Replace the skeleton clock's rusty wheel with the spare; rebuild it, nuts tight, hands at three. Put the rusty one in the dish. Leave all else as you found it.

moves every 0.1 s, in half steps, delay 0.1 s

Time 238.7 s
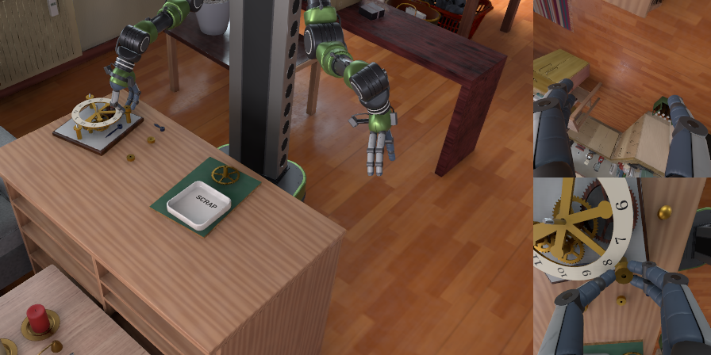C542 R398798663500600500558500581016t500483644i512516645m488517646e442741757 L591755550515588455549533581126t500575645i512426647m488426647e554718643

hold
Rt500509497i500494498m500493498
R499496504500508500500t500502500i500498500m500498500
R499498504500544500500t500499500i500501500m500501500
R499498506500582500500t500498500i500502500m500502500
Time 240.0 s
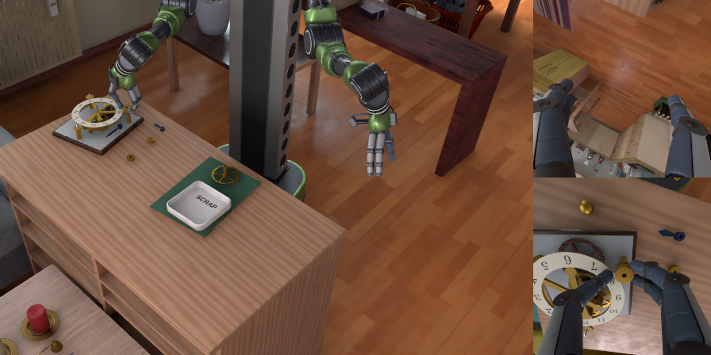C542 R398798664500600499588499453022t500480646i512519647m488519647e437740740 L591755550515588455549533581126t500575645i512426647m488426647e554718643

R498500501500478498500t500508497i500493498m500493497
R498500501500420498500t500514494i500489496m500488495
R498500501500384498500t500513494i500488495m500488495
R500498502500370500500t500514494i500487495m500487496
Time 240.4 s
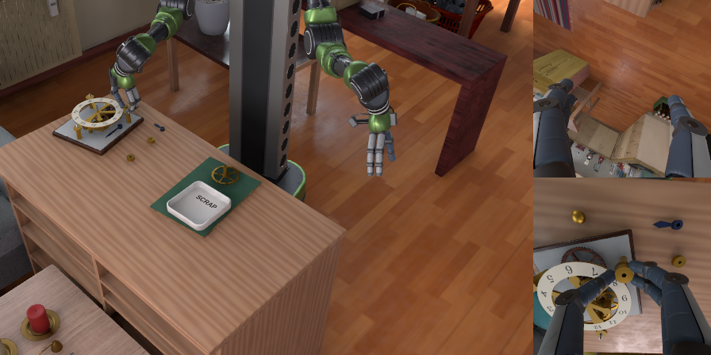C542 R398798664500600500583500445018t500483644i512517646m488518646e437739739 L591755550515588455549533581126t500575645i512426647m488426647e554718644

R500498500500366500500t500513495
R500498502498366500500i500488496
R501498502498368500500
R501498502498374500500i500489496m500488496
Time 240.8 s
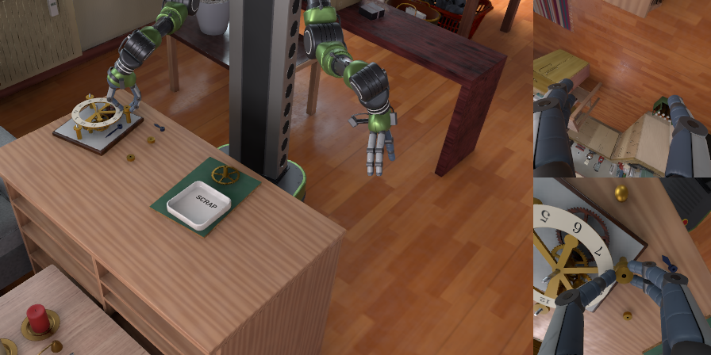C542 R398798663501600502595498530015t500484644i512516646m488517646e440741751 L591755550515588455549533581126t500575645i512426647m488426647e554718643

R500498502496404501500t500506497i500495498m500494498
R500498502496446501500t500501500i500501500m500501500
R499498504498506501500t500499500i500502500m500502500
R499498504500562500500t500498500i500503500m500503500
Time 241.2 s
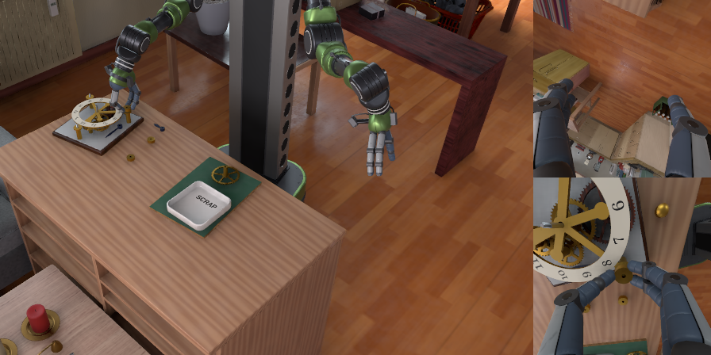C542 R398798663500600501560499580017t500482644i512516646m488518646e442741757 L591755550515588455549533581126t500575645i512426647m488426647e554718643

R499500504500602500500t500497500i500504500m500504500
R497500503498624500500
R498498501498632501500t500498500
R498498501500634502500
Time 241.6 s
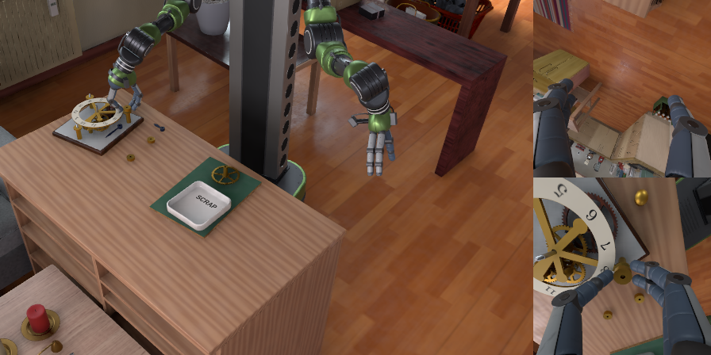C542 R398798664501600501591499541024t500479645i512520646m488522646e441741753 L591755550515588455549533581126t500575645i512426647m488426647e554718643

R500498502500634502500t500503501i500496500m500496500
R499498504500634500500t500503501
R499498504500612500500t500503501m500496501
R499498504502568500500t500499500i500501500m500501500
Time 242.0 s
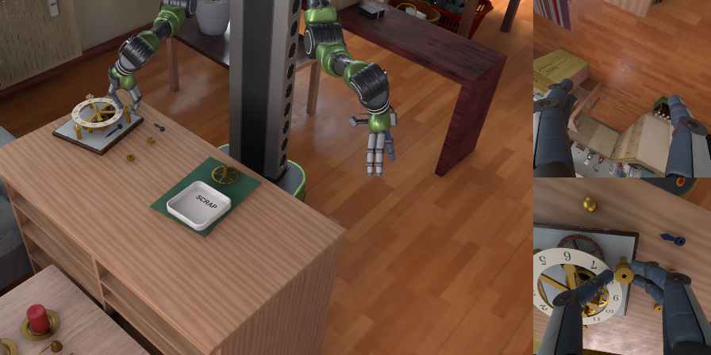C542 R398798664500600499591500460022t500480645i512518646m488520646e437740741 L591755550515588455549533581126t500575645i512426647m488426647e554718643

R500498502502506499500t500503498i500498499m500497498
R500500502500442498500t500509496i500493498m500492497
R498500500500396498500t500515494i500488496m500487496
R500498502500372500500t500512496i500490497m500490497
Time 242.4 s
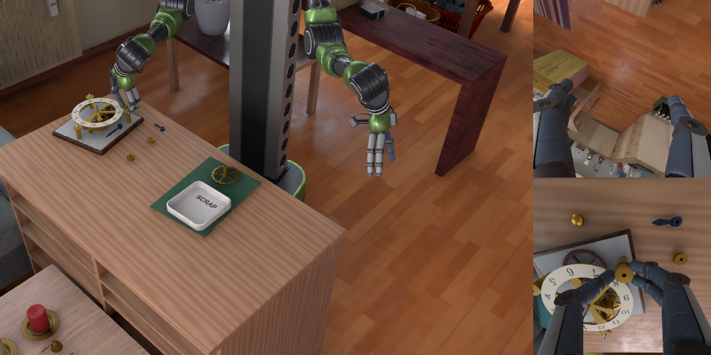C542 R398798664500600500580500440020t500482645i512518646m488520646e436739738 L591755550515588455549533581126t500575645i512426647m488426647e554718644

R500498502500366500500t500512496i500490497m500490497
R500498502498366500500t500513495i500489496m500489496
R500498502498368500500t500514494i500489496m500488496
R501498502498372500500
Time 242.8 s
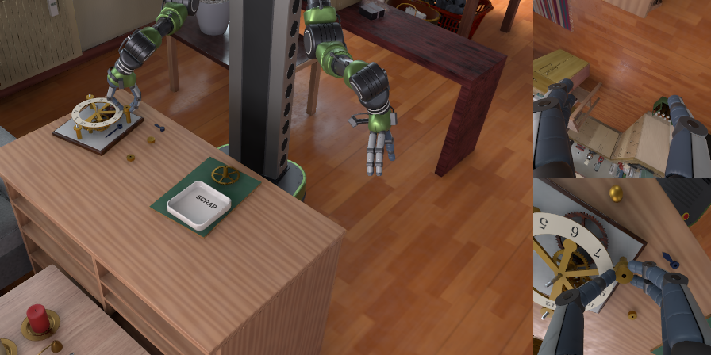C542 R398798664501600501597499523016t500484644i512516646m488518646e440741750 L591755550515588455549533581126t500575645i512426647m488426647e554718643

R500498502498388501500
R500498502496428501500
hold
hold
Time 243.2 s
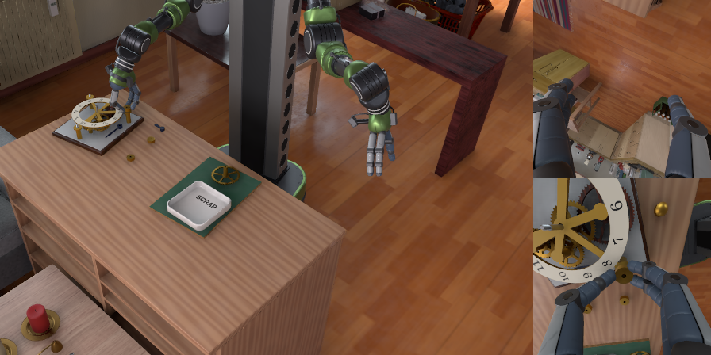C542 R398798663500600501561500579016t500484644i512516646m488518646e442741757 L591755550515588455549533581126t500575645i512426647m488426647e554718643

hold
hold
R499498504t500509497i500493498m500492498
R499498504500508500500t500502499i500498499m500498499
